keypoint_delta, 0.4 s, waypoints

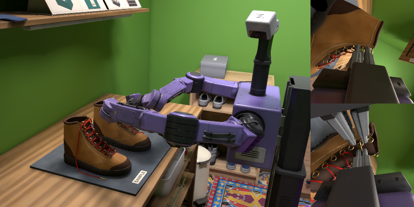R -147 494 1295, -80 38 47, -25 -92 32, 3. L -175 487 1253, -15 36 92, -25 -91 32, 12. Base. Camera 671, 1 34 94, 100 -4 0

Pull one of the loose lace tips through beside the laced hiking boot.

R502501505487492485490500482 L500503508498499499499499499 B500500500
